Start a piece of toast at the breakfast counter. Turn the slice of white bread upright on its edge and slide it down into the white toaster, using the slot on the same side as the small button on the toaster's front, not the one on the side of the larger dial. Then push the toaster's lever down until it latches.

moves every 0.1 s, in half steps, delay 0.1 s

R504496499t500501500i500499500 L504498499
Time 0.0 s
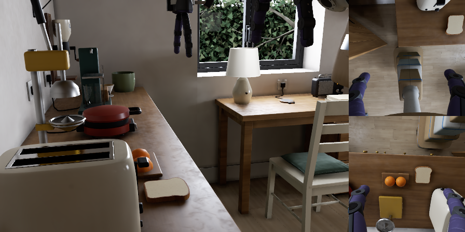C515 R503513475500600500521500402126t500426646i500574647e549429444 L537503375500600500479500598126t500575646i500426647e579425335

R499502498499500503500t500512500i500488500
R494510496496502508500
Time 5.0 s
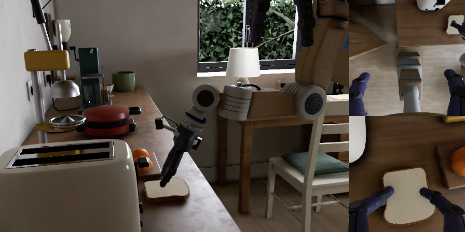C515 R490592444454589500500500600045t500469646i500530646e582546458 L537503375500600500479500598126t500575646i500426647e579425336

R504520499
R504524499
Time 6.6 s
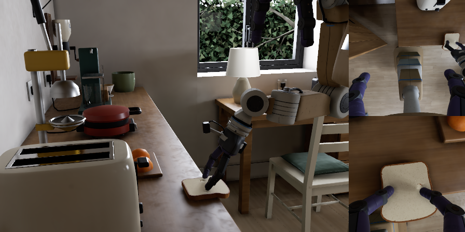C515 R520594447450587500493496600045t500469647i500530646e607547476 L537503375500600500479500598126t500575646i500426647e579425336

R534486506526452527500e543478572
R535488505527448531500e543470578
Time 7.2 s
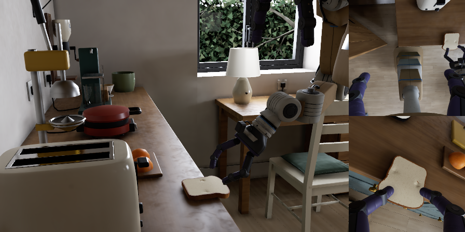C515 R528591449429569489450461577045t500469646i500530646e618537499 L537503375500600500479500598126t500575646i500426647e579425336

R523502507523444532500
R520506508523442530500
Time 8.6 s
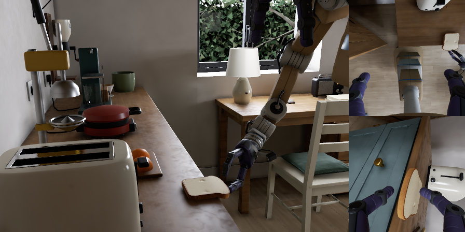C515 R532601453448540424476408468045t500469646i500530646e595523519 L537503375500600500479500598126t500575646i500426647e579425335

R476498478
R484498484
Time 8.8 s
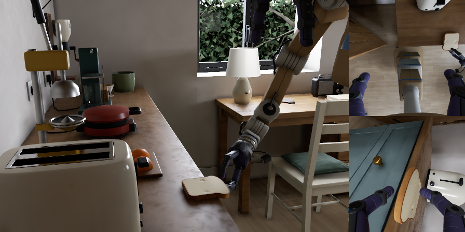C515 R529601451449539424478408467045t500469646i500530646e593524518 L537503375500600500479500598126t500575646i500426647e579425335

R493496492
R499496496
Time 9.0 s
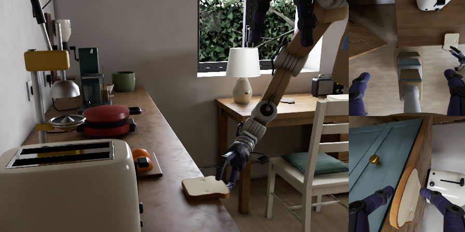C515 R527601450449540424478408467045t500469646i500530646e592524518 L537503375500600500479500598126t500575646i500426647e579425335

hold
hold
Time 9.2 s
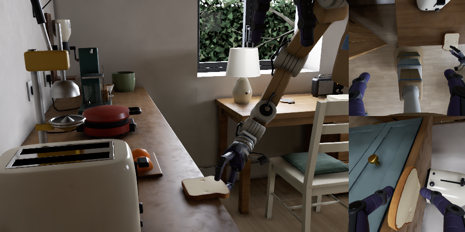C515 R527601450449540424478408467045t500469646i500530646e592524518 L537503375500600500479500598126t500575646i500426647e579425335

Rt500505500i500494500
Rt500511500i500488500
Rt500511500
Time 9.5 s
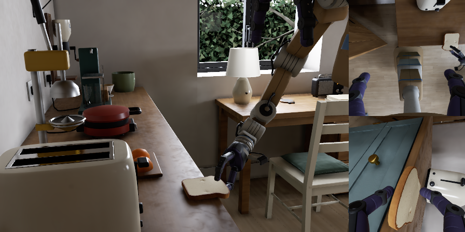C515 R527601449449540424478408467040t500471646i500528646e592524518 L537503375500600500479500598126t500575646i500426647e579425335

Rt500511500i500488500
Rt500511500i500489500
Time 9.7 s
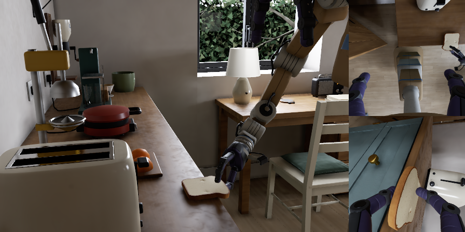C515 R527601449449540424478408467024t500479646i500520646e592524518 L537503375500600500479500598126t500575646i500426647e579425335

Rt500503499i500495498
Rt500503500i500496500
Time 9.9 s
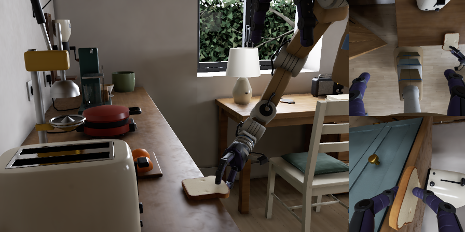C515 R527601449449540424478408467012t500486646i500514647e592524518 L537503375500600500479500598126t500575646i500426647e579425335

Rt500502499i500497499
Rt500504499i500495499
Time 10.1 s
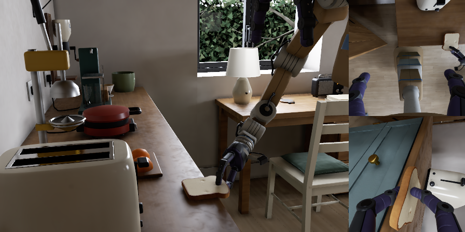C515 R527601449449540424478408467008t500487645i500512646e592524518 L537503375500600500479500598126t500575646i500426647e579425335

R503496497
R505496496
hold
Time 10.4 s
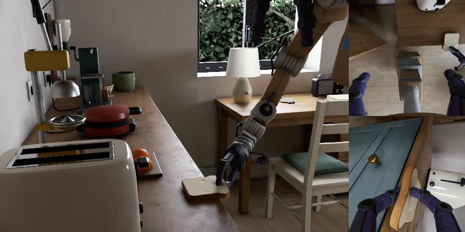C515 R527601449449540424478408467006t500488645i500511646e593524518 L537503375500600500479500598126t500575646i500426647e579425335

Rt500501500
R504498499
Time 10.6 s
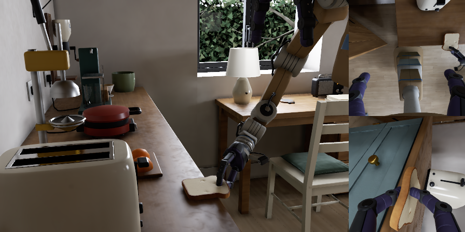C515 R528601449449540424478408467006t500488645i500510645e593524518 L537503375500600500479500598126t500575646i500426647e579425335

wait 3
R501496497
R501492497
R501484497
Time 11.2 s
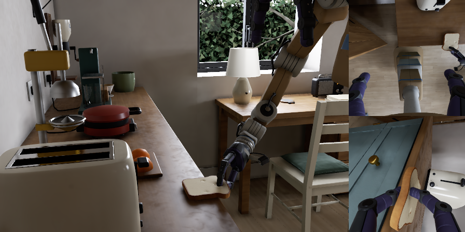C515 R528601449449540424478408467006t500488645i500510645e593524518 L537503375500600500479500598126t500575646i500426647e579425335

R504474499
R503460497t500502500
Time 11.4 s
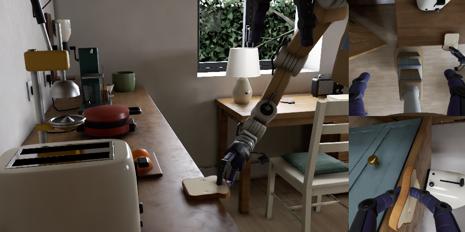C515 R528600449449540424478408467005t500488645i500510645e593523519 L537503375500600500479500598126t500575646i500426647e579425335

R500446494497500499500e490466527
R494430487492502494500
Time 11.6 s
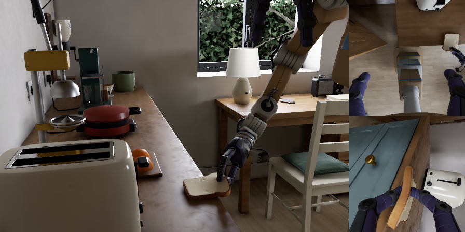C515 R528595449449540424477408467005t500488645i500510645e592519522 L537503375500600500479500598126t500575646i500426647e579425335

R486416477485506488500i500497499
R480406466478510484500
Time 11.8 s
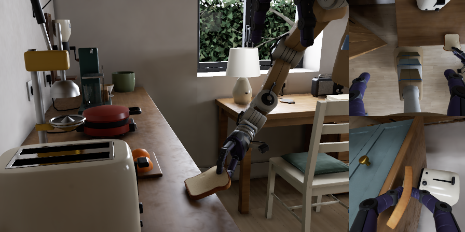C515 R527588447449539423474408471004t500489645i500510645e591515525 L537503375500600500479500598126t500575646i500426647e579425335

R473398456472512480500
R467394450471514476500
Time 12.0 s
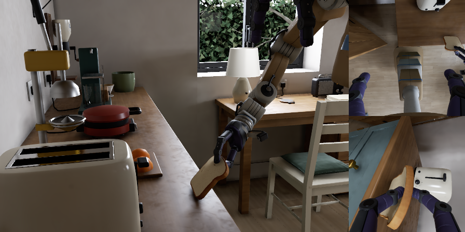C515 R524578444448536422467408480004t500489645i500509645e590512526 L537503375500600500479500598126t500575646i500426647e579425335

R462396449470516474500t500502499
R456396449470518474500
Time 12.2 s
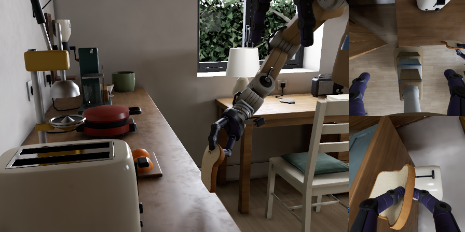C515 R520567439447533422458410491004t500489645i500509645e588511527 L537503375500600500479500598126t500575646i500426647e579425335

R453400448472518473500
R446402446475522475500
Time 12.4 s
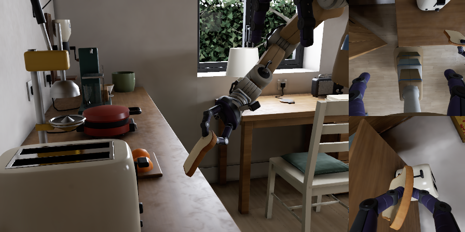C515 R515557434445529422449414503003t500489645i500509645e586511526 L537503375500600500479500598126t500575646i500426647e579425335

R442404446477524474500
R436410447477526474500
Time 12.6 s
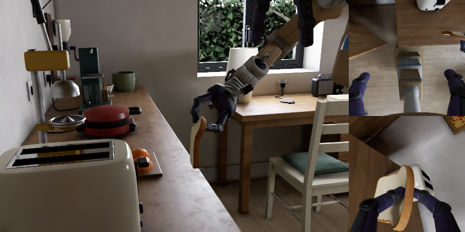C515 R508547428441528424442420515003t500490645i500509645e582514523 L537503375500600500479500598126t500575646i500426647e579425335

R432416447478528472500
R427422444479532469500
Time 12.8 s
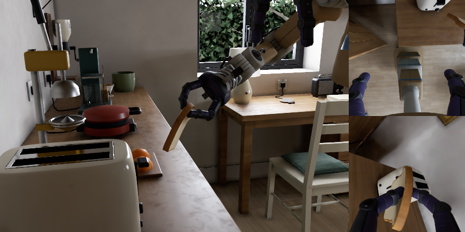C515 R501539423437527427437428528003t500490645i500509645e576517519 L537503375500600500479500598126t500575646i500426647e579425336

R424430443479534469500
R424440443481534468500
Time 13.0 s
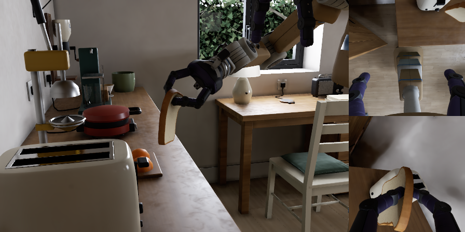C515 R491530416431530434433440544003t500490645i500509645e567520511 L537503375500600500479500598126t500575646i500426647e579425336

R427450444483536468500
R427460446485536467500
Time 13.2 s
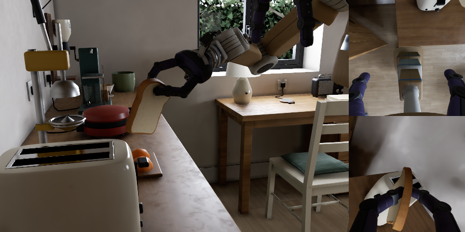C515 R484526412428533439432448552003t500490645i500509645e558521501 L537503375500600500479500598126t500575646i500426647e579425336

R430470447485538467500
R435480450487538466500e431474388
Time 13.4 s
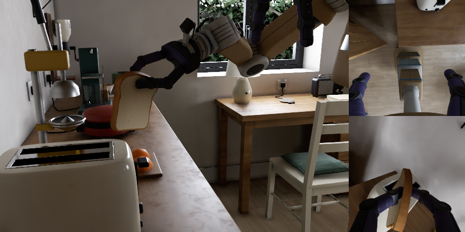C515 R476522407424538447435460564003t500490645i500509645e549519489 L537503375500600500479500598126t500575646i500426647e579425336

R440488453487538466500e444472384
R442496452489538466500e460478374
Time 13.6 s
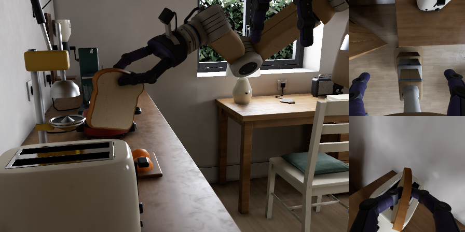C515 R469521402423544455440471574003t500490645i500509645e543516478 L537503375500600500479500598126t500575646i500426647e579425336

R446504453489538466500e478482370
R451510453489538466500e484470381
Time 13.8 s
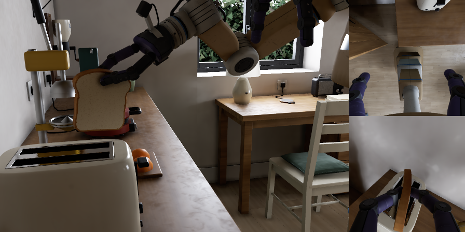C515 R462521398423552463447481583003t500490645i500509645e540515464 L537503375500600500479500598126t500575646i500426647e579425336

R456516456491536467500
R463516464493532473500
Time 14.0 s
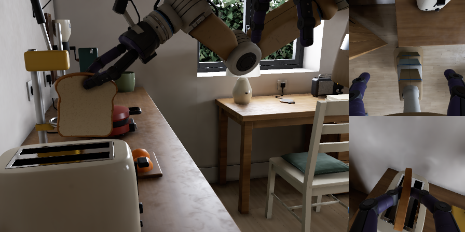C515 R457523393426560471457491590003t500490645i500509645e538510454 L537503375500600500479500598126t500575646i500426647e579425336

R470512472495528478500
R479508482496520487500
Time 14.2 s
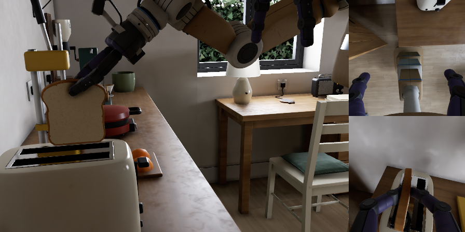C515 R453525389429567477466497594003t500490645i500509645e537504447 L537503375500600500479500598126t500575646i500426647e579425336

R488506489497514492500
R495504497499508496500
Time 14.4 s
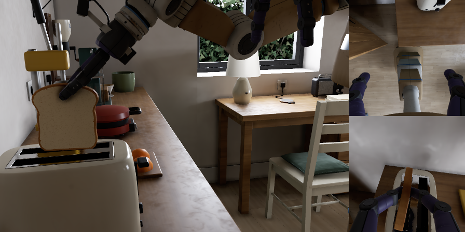C515 R451526387431570480472499596003t500490645i500509645e536501444 L537503375500600500479500598126t500575646i500426647e579425336

hold
hold
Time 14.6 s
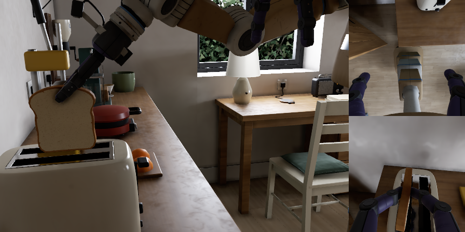C515 R450526387431570482475500597003t500490645i500509645e536500443 L537503375500600500479500598126t500575646i500426647e579425336

hold
hold
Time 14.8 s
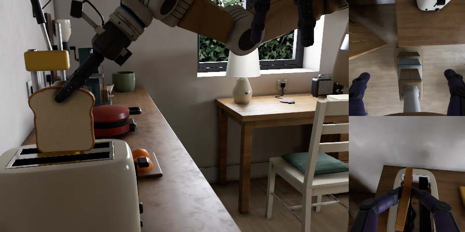C515 R450526387431570482475500597003t500490645i500509645e536500443 L537503375500600500479500598126t500575646i500426647e579425336

R504498501
R507498502
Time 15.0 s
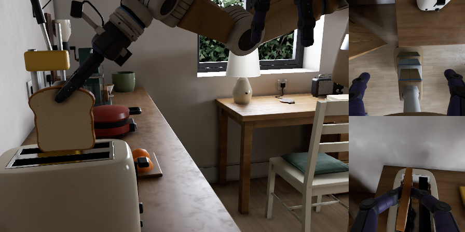C515 R450526387431570482475500597003t500490645i500509645e536500443 L537503375500600500479500598126t500575646i500426647e579425336

hold
hold
